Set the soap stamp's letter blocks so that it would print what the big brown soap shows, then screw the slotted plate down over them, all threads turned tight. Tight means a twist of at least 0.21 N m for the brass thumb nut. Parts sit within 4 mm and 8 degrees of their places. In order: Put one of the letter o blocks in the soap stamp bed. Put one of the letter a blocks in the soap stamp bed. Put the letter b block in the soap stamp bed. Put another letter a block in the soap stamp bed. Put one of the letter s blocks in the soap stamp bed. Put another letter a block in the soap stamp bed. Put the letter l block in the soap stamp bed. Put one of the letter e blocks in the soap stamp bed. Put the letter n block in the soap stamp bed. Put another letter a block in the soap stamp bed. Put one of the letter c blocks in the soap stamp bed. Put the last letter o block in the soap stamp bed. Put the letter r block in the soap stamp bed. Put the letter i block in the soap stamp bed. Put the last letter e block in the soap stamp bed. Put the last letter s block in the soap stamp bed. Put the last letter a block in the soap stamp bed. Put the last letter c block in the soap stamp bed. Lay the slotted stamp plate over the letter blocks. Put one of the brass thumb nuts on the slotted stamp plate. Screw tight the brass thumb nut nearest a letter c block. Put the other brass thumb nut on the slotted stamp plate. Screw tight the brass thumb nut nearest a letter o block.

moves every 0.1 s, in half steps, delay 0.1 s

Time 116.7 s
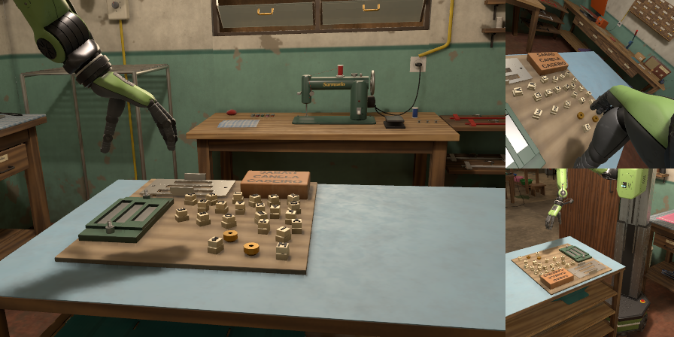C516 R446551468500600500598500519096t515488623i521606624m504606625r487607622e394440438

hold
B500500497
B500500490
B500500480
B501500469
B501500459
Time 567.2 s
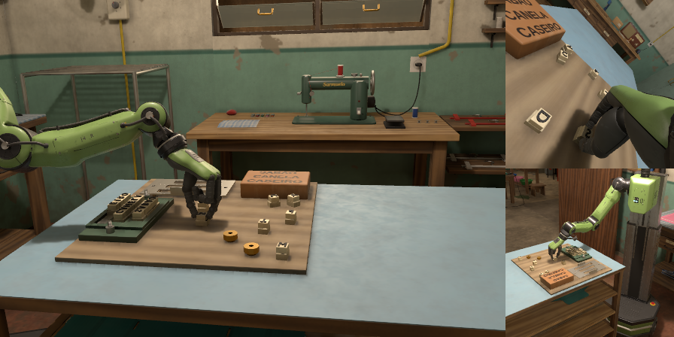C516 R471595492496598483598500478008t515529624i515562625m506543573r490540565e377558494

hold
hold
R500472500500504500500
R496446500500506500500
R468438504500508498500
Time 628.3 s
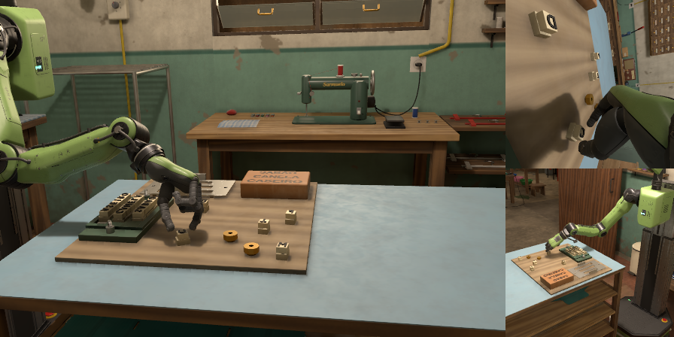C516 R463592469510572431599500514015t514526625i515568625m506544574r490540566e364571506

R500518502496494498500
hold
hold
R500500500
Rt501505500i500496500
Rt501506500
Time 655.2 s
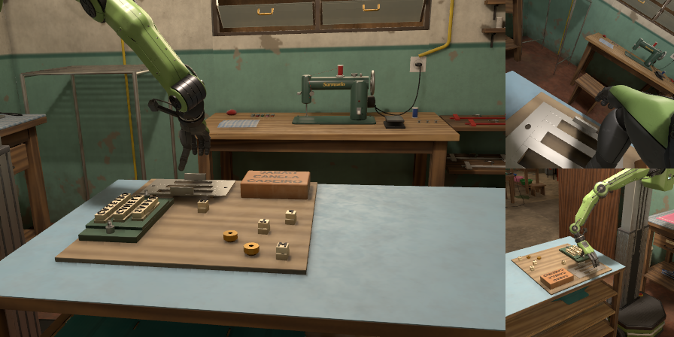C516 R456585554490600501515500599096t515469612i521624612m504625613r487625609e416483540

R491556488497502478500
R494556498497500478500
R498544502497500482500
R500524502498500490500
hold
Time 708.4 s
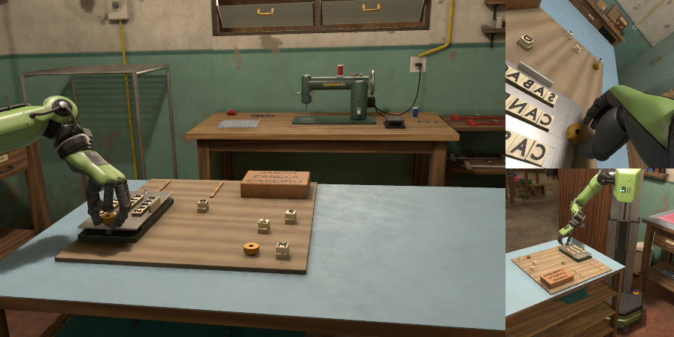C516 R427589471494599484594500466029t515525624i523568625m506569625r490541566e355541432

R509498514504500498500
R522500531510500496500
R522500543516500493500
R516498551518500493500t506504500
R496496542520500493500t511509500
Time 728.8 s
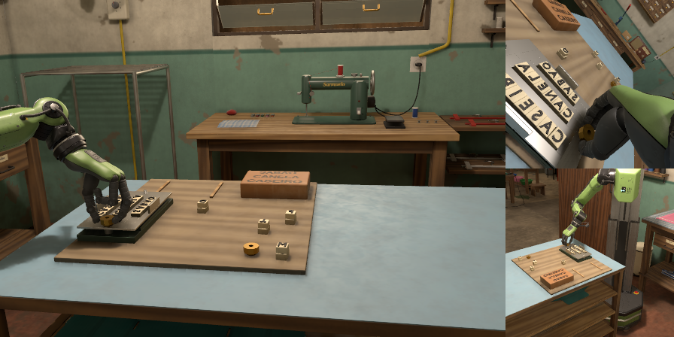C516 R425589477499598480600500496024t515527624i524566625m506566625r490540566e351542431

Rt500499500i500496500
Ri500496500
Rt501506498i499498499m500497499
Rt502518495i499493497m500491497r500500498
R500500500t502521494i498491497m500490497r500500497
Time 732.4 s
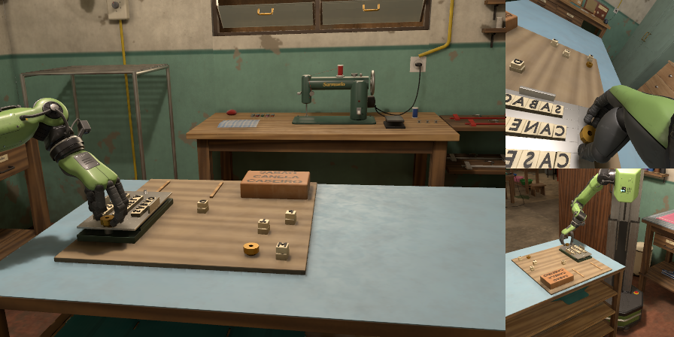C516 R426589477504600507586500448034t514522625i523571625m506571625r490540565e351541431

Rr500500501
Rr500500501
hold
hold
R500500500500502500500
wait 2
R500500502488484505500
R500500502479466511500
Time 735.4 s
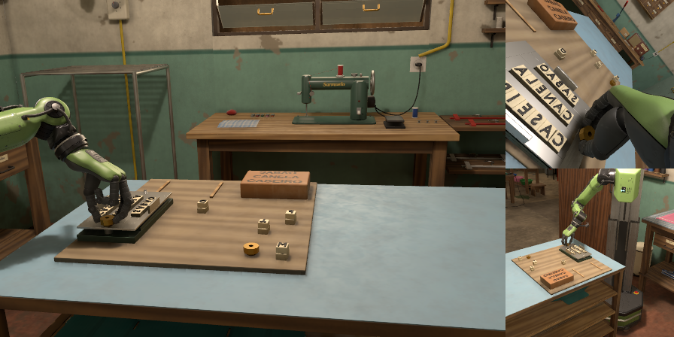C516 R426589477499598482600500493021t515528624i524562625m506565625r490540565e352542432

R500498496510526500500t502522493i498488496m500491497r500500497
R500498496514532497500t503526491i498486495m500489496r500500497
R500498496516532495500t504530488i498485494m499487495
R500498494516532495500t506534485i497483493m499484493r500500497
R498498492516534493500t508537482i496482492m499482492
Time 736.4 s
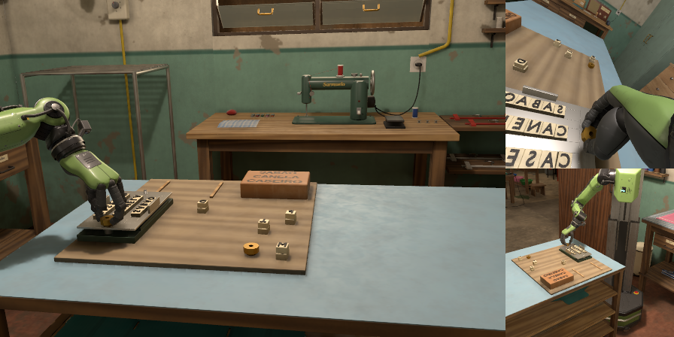C516 R426589477504600507586500449017t508530623i523558625m507566624r490542557e352541431

Rt515539480r500501499
hold
hold
R498500498500500500500t516539480m498480491
hold
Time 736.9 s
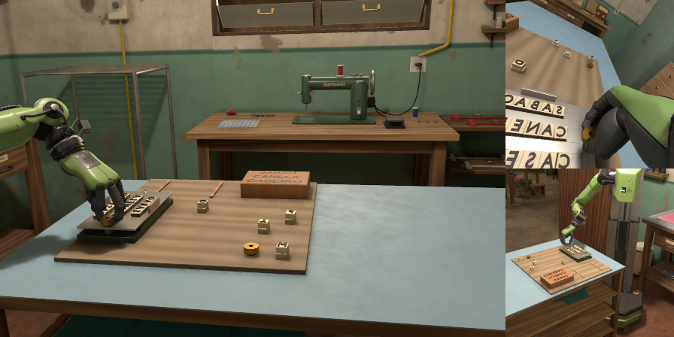C516 R426589477504600507586500449017t509530623i523558625m507566624r490543556e351541431

hold
hold
R500500500500500500500
Rt516539480
hold
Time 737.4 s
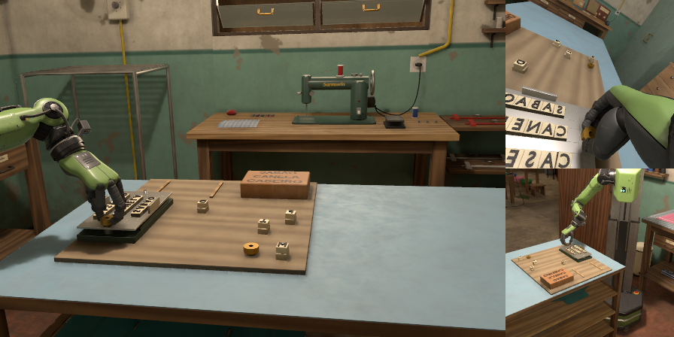C516 R426589477504600507587500450017t511530623i523559625m508566624r490543556e351541431

R500500498
R500500500500500500500
hold
hold
hold
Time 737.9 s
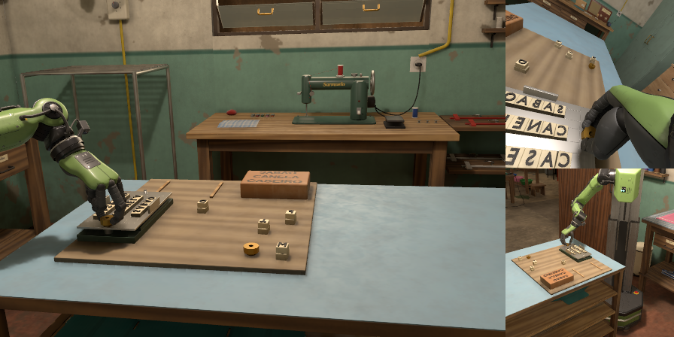C516 R426589477504600507587500451017t513530624i523559625m508566624r490543556e351541431

Rt513533485i498486494m498483493
Rt505513496i499495498m499493498
Rt500499500i500501500m500501500
Rt500498500i499502500m500502500
Rt501497500i500503500m500503500
Rt501497500i500504500m500503500
Rt502494500i500509500m500506500r500499504
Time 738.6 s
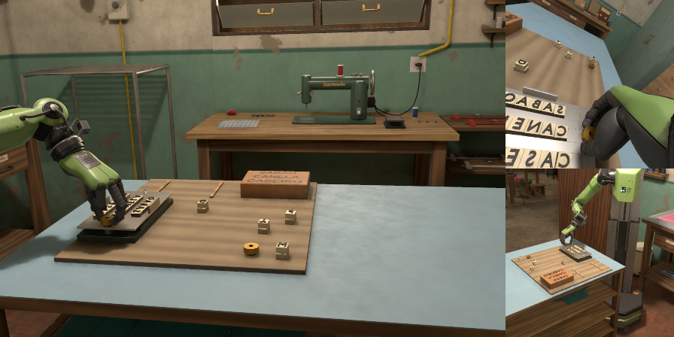C516 R426589477504600507587500451024t513526624i523562625m508569625r490543556e351541431

Rt502496500i500508500m499503500r500498506
Rm499500501r500498508
Rt501500501
Rr500500504
hold
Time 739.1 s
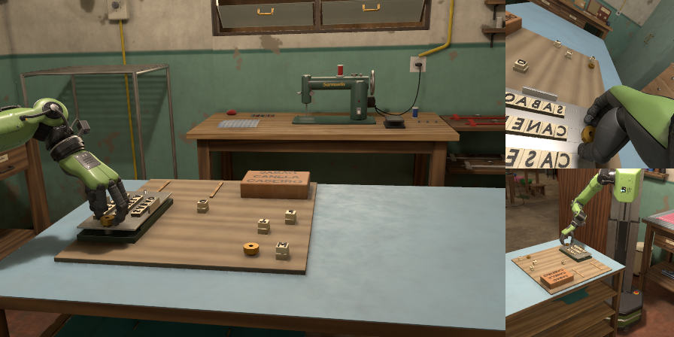C516 R426589477504600507587500450034t515522624i523570625m507571625r490540564e351541431

Rt500501500
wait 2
R500500500500502500500
R500500498500506500500
hold
R500500500500502500500
hold
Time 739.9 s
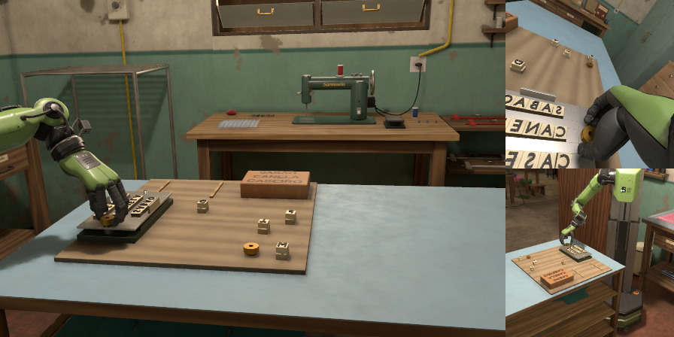C516 R426589477504600508585500448033t515523625i523570625m507571625r490541566e352541431

hold
R498494498t500498500i500503501m499502500
R496486496498500498500
R496478496498500498500t500498500i500502500
R500470498498504498500m500501500
R510464498498516498500
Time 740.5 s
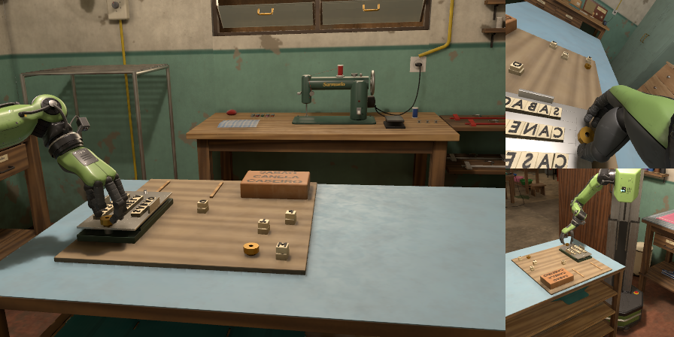C516 R425586476506600506585499448037t515521625i523573625m506573626r490541566e353540429

R526464495498532500500
R553474485496544502500
R581484478496548504500
R601488473496544504500
R609488467496536504500
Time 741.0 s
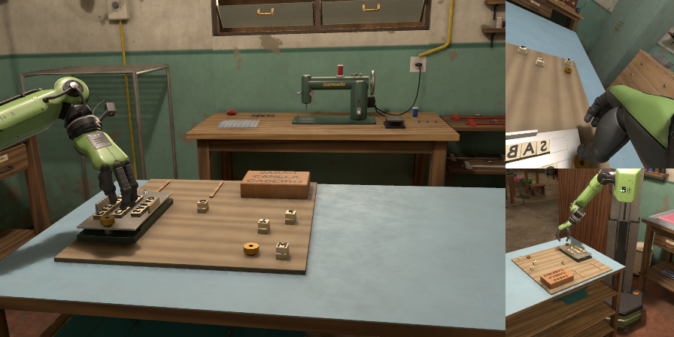C516 R439579473506600502563498422038t515521625i523573625m506573626r490541566e369545443

R610488465496524504500
R610488463496510504500
R610488463496496504500
R610488463496486504500
R610490465496478504500
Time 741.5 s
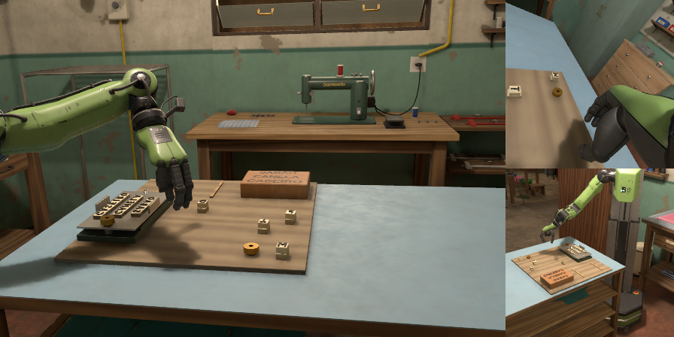C516 R468576464500600499553499415038t515521625i523573625m506573626r490541566e390539455

R604490465496472504500
R593490468496472502500
R581490472496472500500
R565492477498476500500
R549496484498480500500
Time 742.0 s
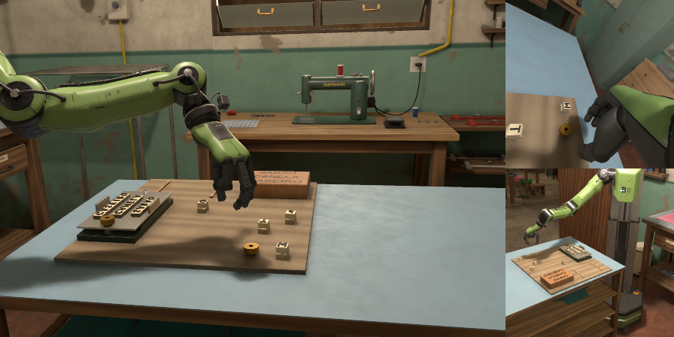C516 R493574456496600497571501430038t515521625i523573625m506573626r490541566e404528463

R526498491498488498500
R508498496498494498500
hold
hold
hold
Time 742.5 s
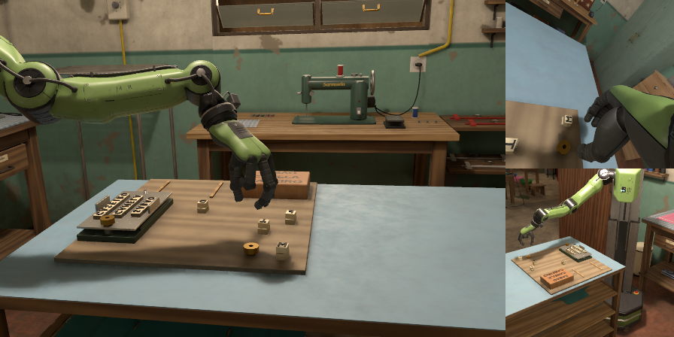C516 R498574454496600496576500435038t515521625i523573625m506573626r490541566e406526464

hold
R500506500
R498518500e500518500
R498532500e500534500
R500536500e500542500
R502528500e500532500
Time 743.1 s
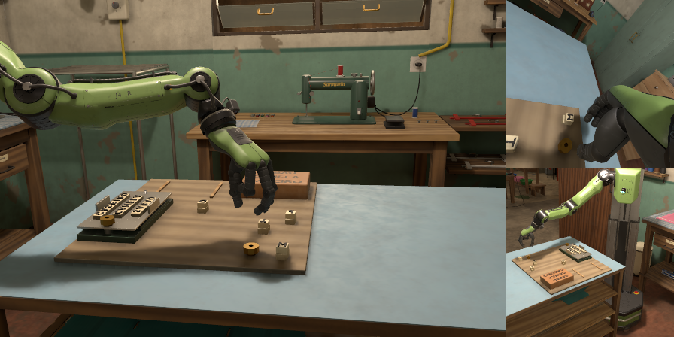C516 R497579454496600496576500435038t515521625i523573625m506573626r490541566e406532464

hold
hold
hold
hold
hold
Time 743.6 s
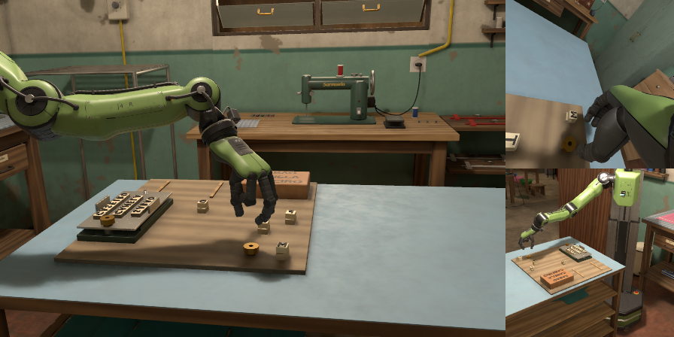C516 R498581454497600496576500435038t515521625i523573625m506573626r490541566e406534464

R500522502500496500500
R500542504500494500500
R500550504502492500500
R500542502500492500500
R500526502
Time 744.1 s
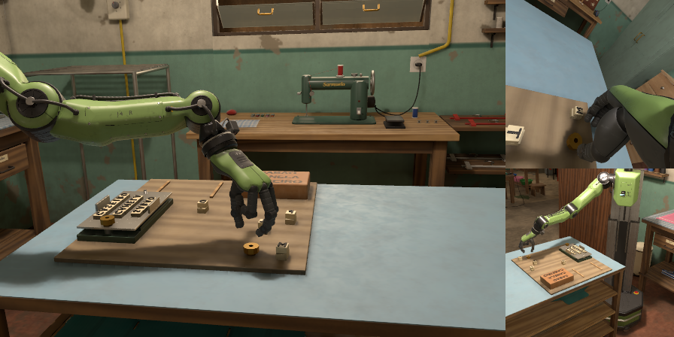C516 R498589455497600496579500439038t515521625i523573625m506573626r490541566e406535465

hold
hold
hold
hold
R498514500500498500500
R498528500500496500500
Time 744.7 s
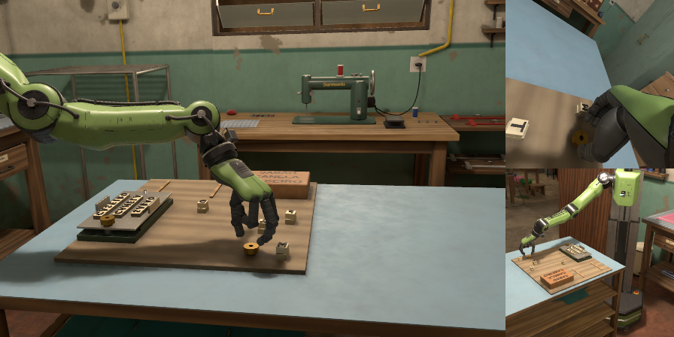C516 R498591455497600496580500440038t515521625i523573625m506573626r490541566e405535466

R498532500500494500500
R500524500500494500500
R500514500
hold
hold
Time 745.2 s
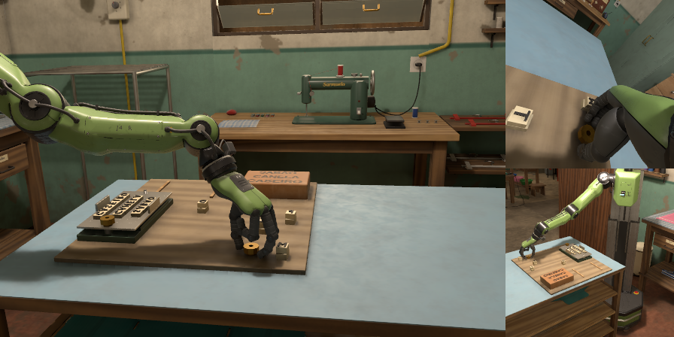C516 R498598455497600496582500443038t515521625i523573625m506573626r490541566e406536467

hold
Rt500506500i500496500m500494500
hold
Ri500496500m500494500
Rt500505500i500496500m500494500
Rt500505500i500496500m500494500
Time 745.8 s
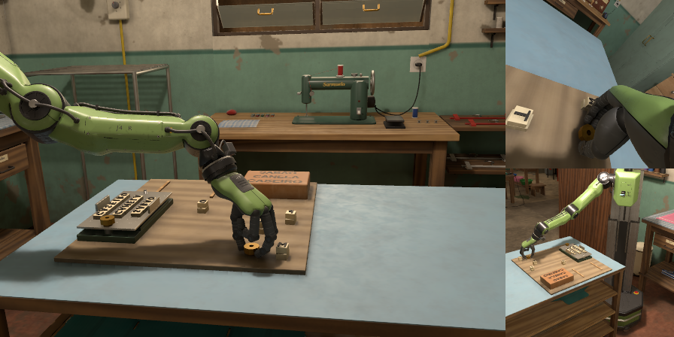C516 R498597455497600496582500443026t515526625i523568625m506566626r490541566e405536467

Rt500502500i500496501m500494500
Rt500500499i500496500m500500499
Rt500505499i500499500m500497499
Rt501513497i500498499m500495498r500500498
Rt502516496i499496498m500493497r500500497
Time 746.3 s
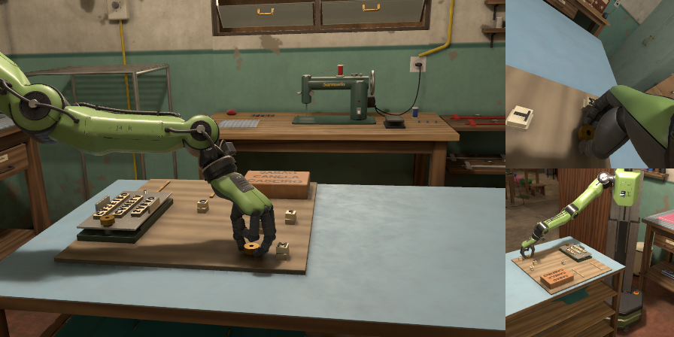C516 R498597455497600496582500443022t515528625i524566626m506564626r490541565e405536467

Ri499495498m500493497
Rt501513497i499494498m500492497r500500497
Rr500500497
hold
Rr500500497
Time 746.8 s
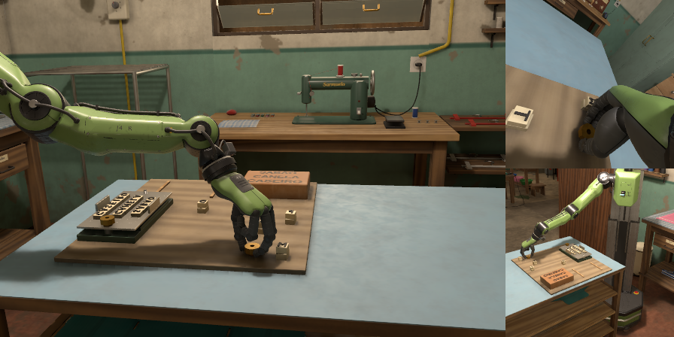C516 R498597455497600496582500443021t515529625i524566625m506564626r490541560e405536467

R500486500500502500500
R500462500500508500500
R494438506500512498500r500501498
R483422517500516500500
R464434538t501515496i499493498
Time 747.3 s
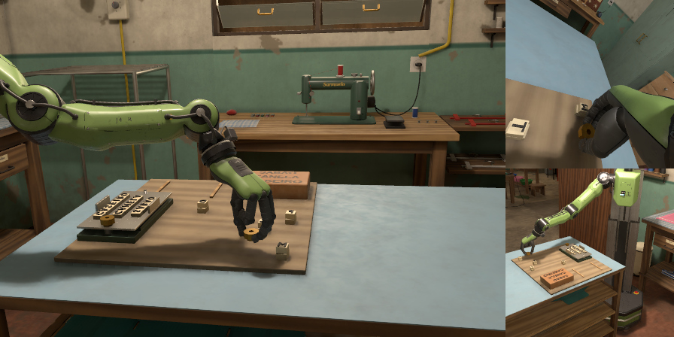C516 R496586456497600496577500437021t515529625i524566625m506564626r490541557e404536464

R439466567500502500500t501516495m499491497r500501499
R420494588500490500500t501518494i499492498m499490496
R414502592500480502500r499501499
R414500592500472502500
R416502594500466502500t501517495i499491498
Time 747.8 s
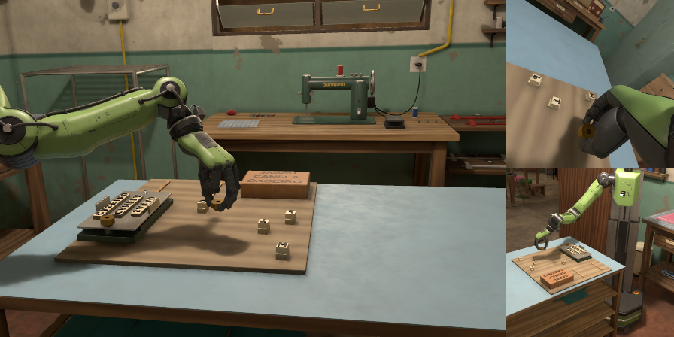C516 R477581477498600495584499446020t515530624i524566625m506563626r489543556e391548461

R416502596502460502500
R416502596502454502500
R416502596500450502500
R415502598500446502500
R414502596502446500500
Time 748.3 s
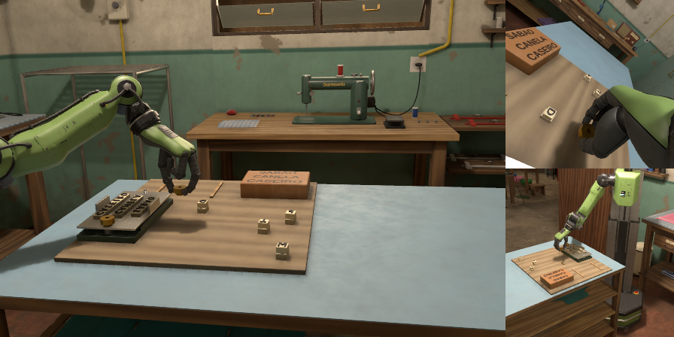C516 R455581501499600494599500485020t515530624i524565625m506563626r489543556e376559464

R416502596502446500500
R422502590500450502500
R430502579500454502500
R447512561500464500500
R468526540502478500500
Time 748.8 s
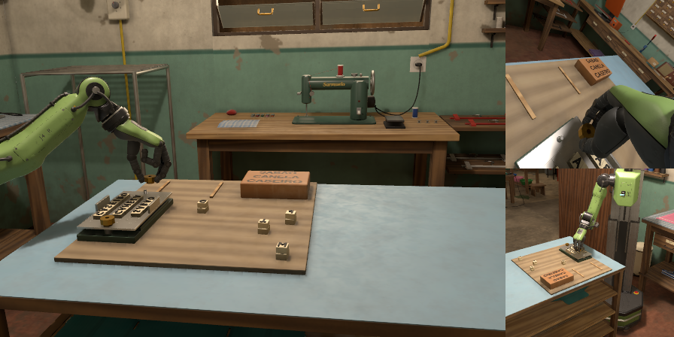C516 R436582521502600494596500527020t515530624i524565625m506563626r489543556e361567475

R483528521502488502500
R492516508
Rt500512497i498493498m500493498
R500500502
hold
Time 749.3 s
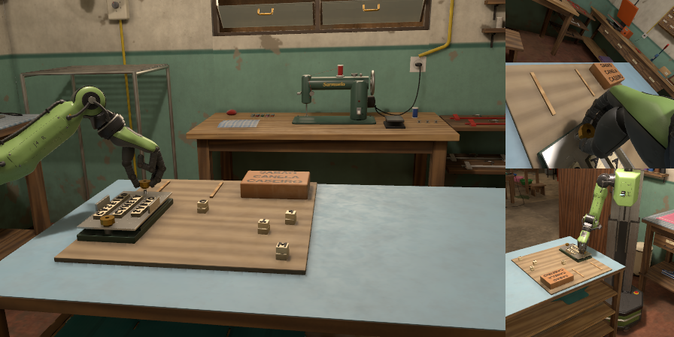C516 R434586524502600495595500532021t515529624i524565625m506563626r489543556e357568477

hold
R500500500
R500502500
R500506502500498500500
R498508502
R498508500
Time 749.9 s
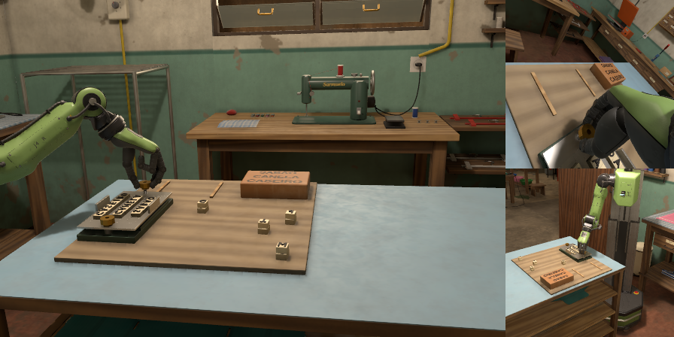C516 R434587524502600495595500533021t515529624i524565625m506563626r489543556e357568477

R500510500
R500510500
R500506500
Rt501514496
Rt501516496i499492498m500493497
Rt501517495m500492497
R500504500t501515496i499493498m500494497
Rt500506499i499497499m500498499
Rt500499500i500501500m500501500
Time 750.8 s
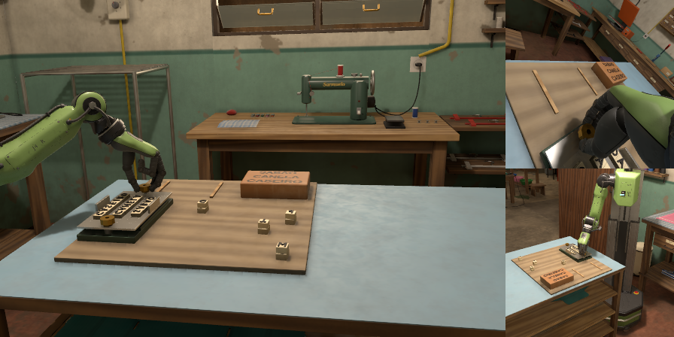C516 R434589524502600495594500533022t515528625i524566625m506563626r489543556e356568477

Rt500498500i500502500m500502500
Rt500497500i500503500m500503500
Rt500497500i500504500m500504500
Ri500502500
Ri500499500m500503500r500498504
Ri500499500r501497506
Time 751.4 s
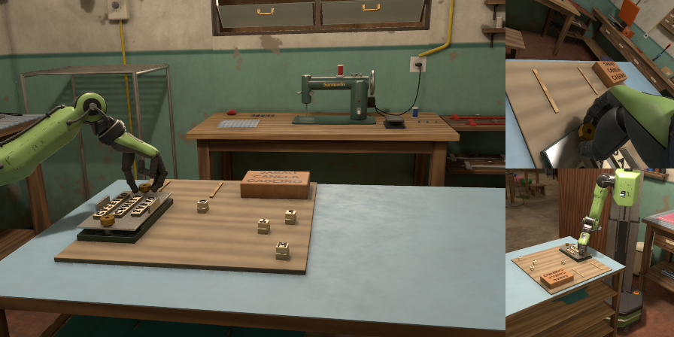C516 R434589524502600495594500533030t514524625i524569625m506568626r489542557e356568477

Rt501500500r501498508
R498498502m501500500
R485498517504496500500r500500504
R471498527506492502500
R476500507500494500500
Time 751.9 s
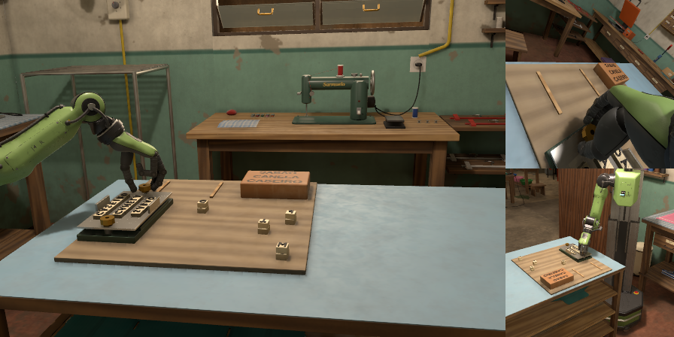C516 R431589527501600497594500535031t515524625i524569625m507572626r490540565e353569479

R493500474492498498500m500497499
R510502453488500497500m499494498
R518502451488500497500m498490497
R531502471490502496500m499491497
R540502498i498492499m500498500
